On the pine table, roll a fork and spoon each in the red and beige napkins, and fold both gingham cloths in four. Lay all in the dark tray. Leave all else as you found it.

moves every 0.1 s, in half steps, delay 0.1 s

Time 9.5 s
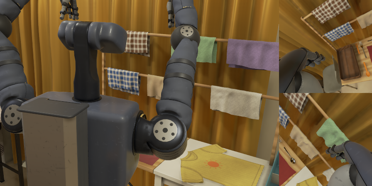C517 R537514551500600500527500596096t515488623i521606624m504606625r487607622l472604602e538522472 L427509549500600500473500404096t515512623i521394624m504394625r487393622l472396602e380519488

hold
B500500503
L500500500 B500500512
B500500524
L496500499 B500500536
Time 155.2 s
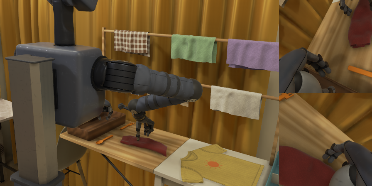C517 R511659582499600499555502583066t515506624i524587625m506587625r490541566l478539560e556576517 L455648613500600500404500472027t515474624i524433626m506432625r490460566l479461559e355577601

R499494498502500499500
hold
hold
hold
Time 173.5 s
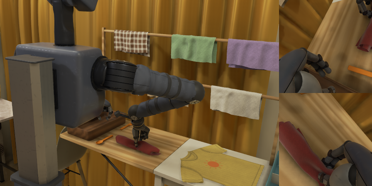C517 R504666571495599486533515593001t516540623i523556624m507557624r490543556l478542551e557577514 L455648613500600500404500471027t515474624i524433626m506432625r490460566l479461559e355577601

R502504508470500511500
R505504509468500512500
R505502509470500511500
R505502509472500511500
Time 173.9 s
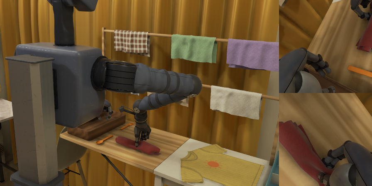C517 R505667572487592463531539587001t516540623i523556624m507557624r490543556l478542551e555572520 L455648613500600500404500472027t515474624i524433626m506432625r490460566l479461559e355577601

R504504507474500510500
R504504505477500507500
R501502504485502505500
R499500504490500503500
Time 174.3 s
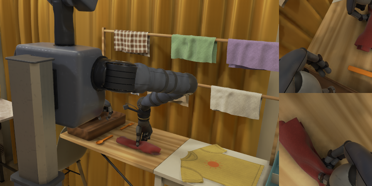C517 R505668573481582446527557577001t516540623i523556624m507557624r490543556l478542551e552573525 L455648613500600500404500471027t515474624i524433626m506432625r490460566l479461559e355577601

hold
hold
hold
hold
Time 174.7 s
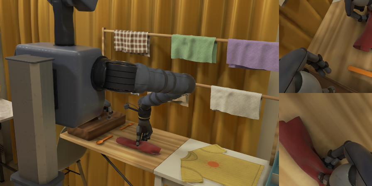C517 R505668573479579442527561575001t516540623i523556624m507557624r490543556l478542551e550573526 L455648613500600500404500471027t515474624i524433626m506432625r490460566l479461559e355577601

R501500498506502498500t501511496m499494498
R501500496515502495500t500503498i500499499m499499499r500500503l501499502
R498500492524502491500t499494501i500505501m500504501r500497505l501498506e514486485
R497498490529504487500t499490501i501507501m500506501r500498509l501498507
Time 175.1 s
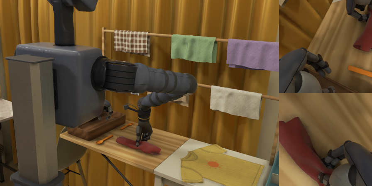C517 R505668573481584449529554579002t516540623i523557624m506557624r490543557l479541552e552573525 L455648613500600500404500471027t515474624i524433626m506432625r490460566l479461559e355577601

R495498491530504489500t499489501i500507501m500506501
R495500491526504490500i500505501m500505501r500500504l500500503
R496500493522504491500t500488500i500510500m500511500r500500502l500500502
R497498497519502492500t500487500i500513500m500514500
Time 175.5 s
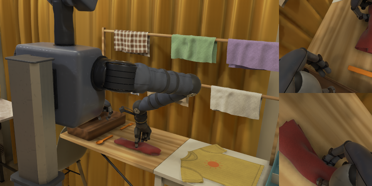C517 R505668572487594469535534587020t515529624i523565625m506564626r490541565l479539559e555572520 L455648613500600500404500471027t515474624i524433626m506432625r490460566l479461559e355577601

R499500496517502493500
R499500496515502493500m500506500
R499500496513502494500i500502500
R497500497513502496500
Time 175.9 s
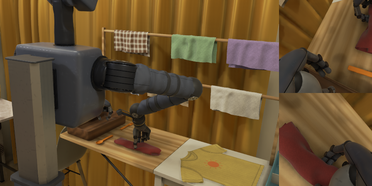C517 R504668572492598481538520590045t515517624i524577625m506577625r490540566l479539560e556575517 L455648613500600500404500472027t515474624i524433626m506432625r490460566l479461559e355577601

R499500496511502497500e499508496
R499500498509502495500
R499500498507502496500
hold
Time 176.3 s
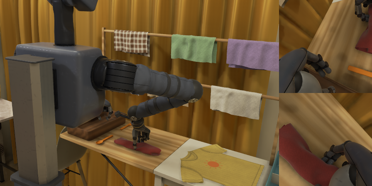C517 R504668572495599489540512591045t515517624i524577625m506577625r490540566l479539560e556577516 L455648613500600500404500472027t515474624i524433626m506432625r490460566l479461559e355577601

R500500500502500499500
R500500500
hold
hold
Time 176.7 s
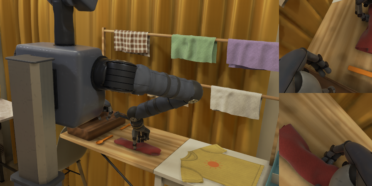C517 R504668572496599491540510591045t515517624i524577625m506577625r490540566l479539560e556578516 L455648613500600500404500472027t515474624i524433626m506432625r490460566l479461559e355577601

R500496500502502499500t500496501i500504500m500504500
R500490500t500495501i500505500m500505500
R499484498504504499500t500495500
R499480498505506496500
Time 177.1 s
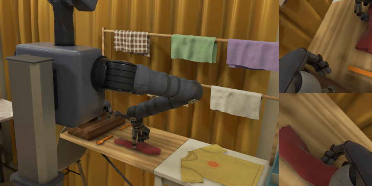C517 R504667572496600492542509591053t515513625i524581625m506581625r490540566l479539560e556578515 L455648613500600500404500471027t515474624i524433626m506432625r490460566l479461559e355577601

R499478496507508496500i500501500
R499474498508508498500
R499476498506506498500
R498478499505506496500e500492506
